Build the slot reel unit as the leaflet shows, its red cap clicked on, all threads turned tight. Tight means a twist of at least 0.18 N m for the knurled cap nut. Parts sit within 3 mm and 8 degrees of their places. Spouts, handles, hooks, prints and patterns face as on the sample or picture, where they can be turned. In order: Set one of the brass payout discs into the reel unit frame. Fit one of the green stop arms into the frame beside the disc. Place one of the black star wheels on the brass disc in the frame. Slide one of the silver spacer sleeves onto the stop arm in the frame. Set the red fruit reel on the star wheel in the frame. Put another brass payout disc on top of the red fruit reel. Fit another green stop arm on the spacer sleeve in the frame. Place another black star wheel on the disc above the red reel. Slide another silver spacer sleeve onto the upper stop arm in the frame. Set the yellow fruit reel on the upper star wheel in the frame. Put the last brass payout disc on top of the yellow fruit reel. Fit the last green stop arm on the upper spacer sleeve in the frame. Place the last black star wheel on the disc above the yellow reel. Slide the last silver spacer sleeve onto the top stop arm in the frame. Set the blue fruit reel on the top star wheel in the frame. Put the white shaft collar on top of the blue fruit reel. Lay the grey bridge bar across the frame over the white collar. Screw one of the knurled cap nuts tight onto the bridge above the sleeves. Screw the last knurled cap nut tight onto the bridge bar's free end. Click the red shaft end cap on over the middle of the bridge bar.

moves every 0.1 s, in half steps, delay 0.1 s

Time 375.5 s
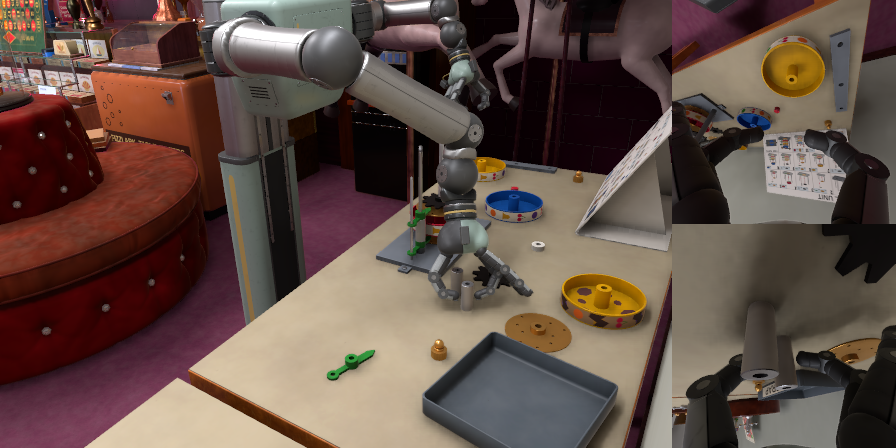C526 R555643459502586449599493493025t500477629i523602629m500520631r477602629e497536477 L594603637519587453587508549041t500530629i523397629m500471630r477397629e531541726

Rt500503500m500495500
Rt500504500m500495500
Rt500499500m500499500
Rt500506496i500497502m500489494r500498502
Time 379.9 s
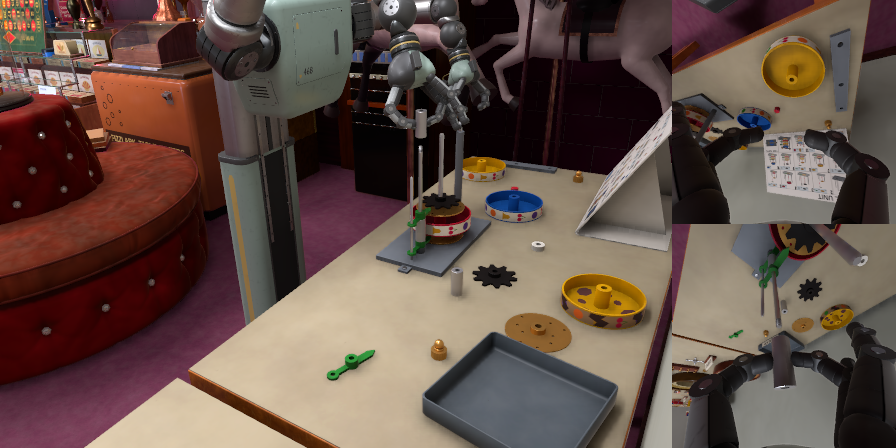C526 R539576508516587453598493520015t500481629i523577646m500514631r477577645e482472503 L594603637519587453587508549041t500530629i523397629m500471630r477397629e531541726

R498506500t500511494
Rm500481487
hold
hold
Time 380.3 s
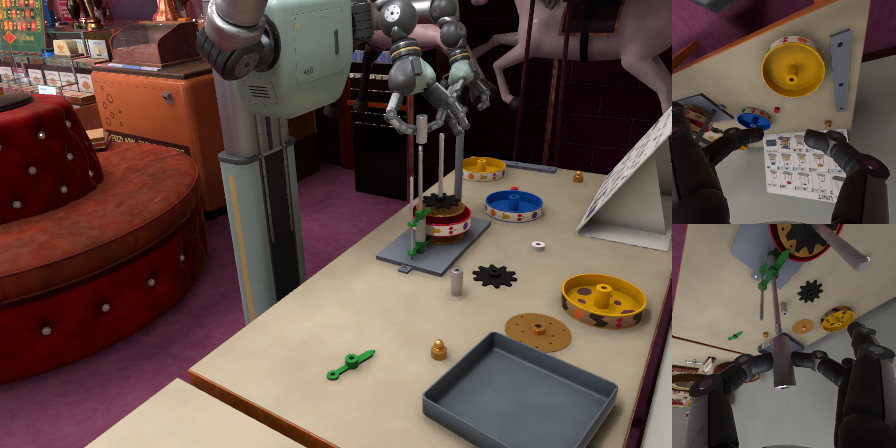C526 R539578508516587453598493520015t500481629i523578645m500514631r477578645e483473503 L594603637519587453587508549041t500530629i523397629m500471630r477397629e531541726

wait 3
R496502500
R494506500
R494508500500500502500
R494510500
R496510500
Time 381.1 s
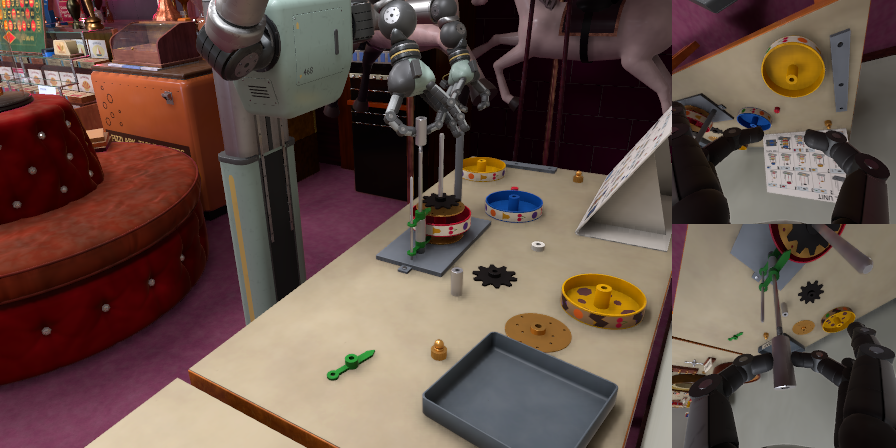C526 R539579508516587453598494520015t500481629i523578645m500514631r477578645e484473502 L594603637519587453587508549041t500530629i523397629m500471630r477397629e531541726

R496508500
R496508500
R496508500
R496506500
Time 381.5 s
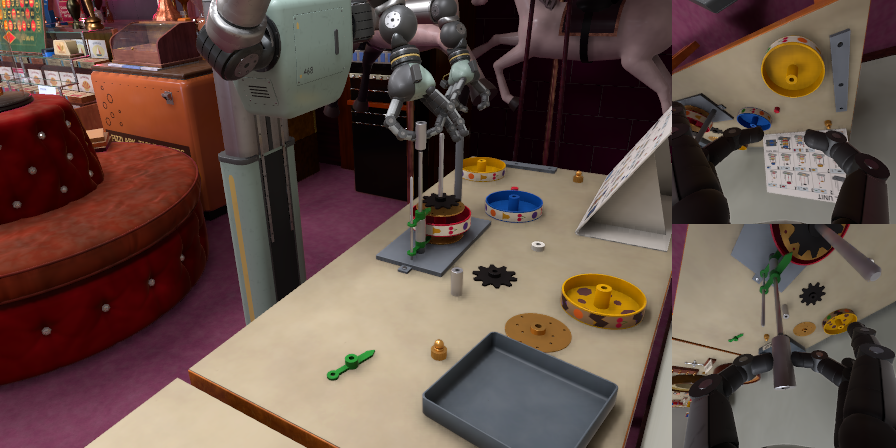C526 R539582508515587453598494520015t500481629i523578645m500514631r477578645e485475502 L594603637519587453587508549041t500530629i523397629m500471630r477397629e531541726

R496504500
hold
R496500498
hold
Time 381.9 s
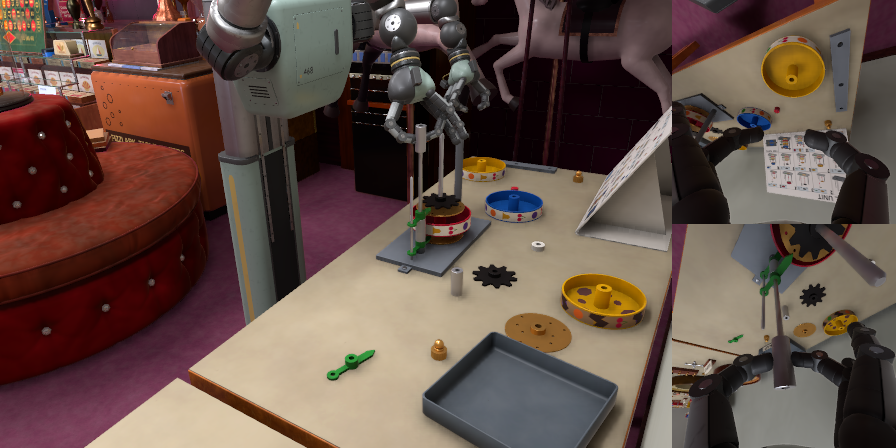C526 R539583508515587453598494520015t500481629i523578645m500514631r477578645e486475502 L594603637519587453587508549041t500530629i523397629m500471630r477397629e531541726

hold
R496508500
R496530498
R496556498t500513493m500480487
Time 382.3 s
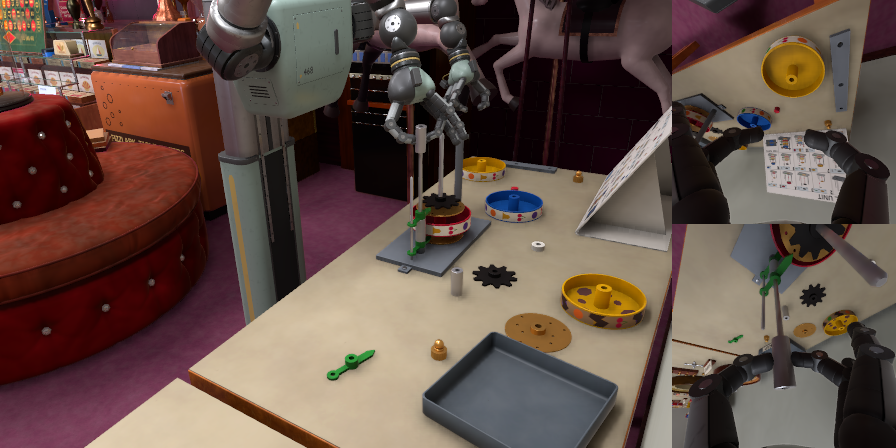C526 R539584508515587453598494520015t500481629i523578645m500514631r477578645e487476502 L594603637519587453587508549041t500530629i523397629m500471630r477397629e531541726

R496582498t500514492m500477485
R496598496t500516490m500475482
R496600496t500518489m500473479
R496588496m500472479
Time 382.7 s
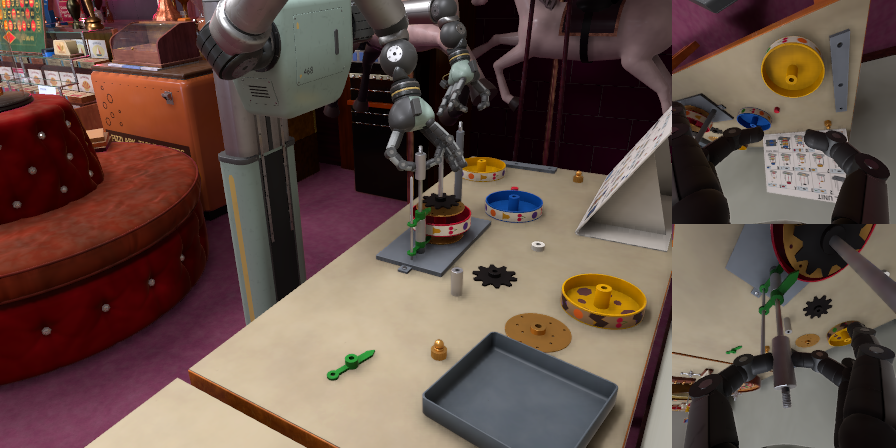C526 R539600509515587453598494520015t500481629i523578645m500514631r477578645e497486501 L594603637519587453587508549041t500530629i523397629m500471630r477397629e531541726

R496562496498500500500
R494540496
R494524496
R496512496
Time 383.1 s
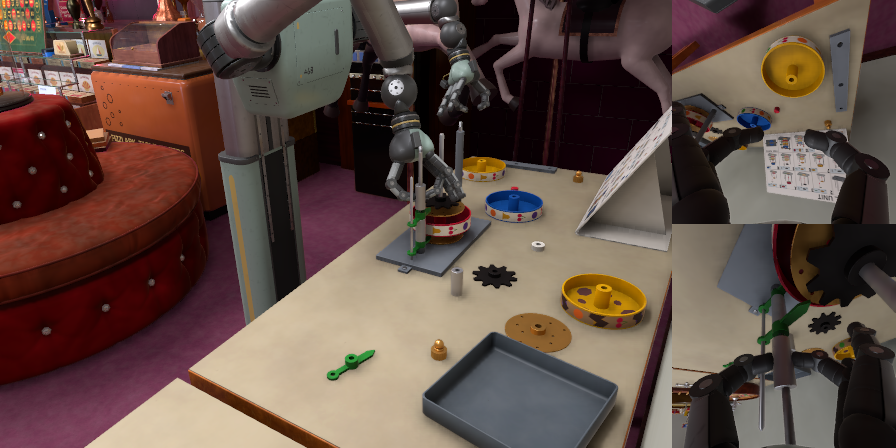C526 R539615509515587452598494520015t500482629i523578645m500514631r477578645e506497501 L594603637519587453587508549041t500530629i523397629m500471630r477397629e531541726

hold
hold
hold
Rt500510495m500482490 L498512498500498500500
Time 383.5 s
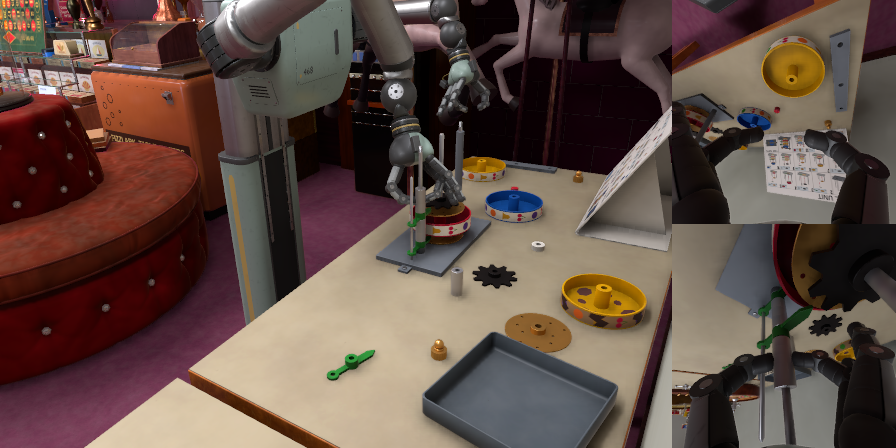C526 R539616509515587452598494520015t500482628i523578645m500514631r477578645e507498501 L594603637519586453587508549041t500530629i523397629m500471630r477397629e531541726

Rt500501500m500498500 L496528496500496502500
Rt500499500m500500501 L494546496498492502500
Rm500501500 L495562494498490502500
R496500498t500498500 L495570494498490504500e508508497
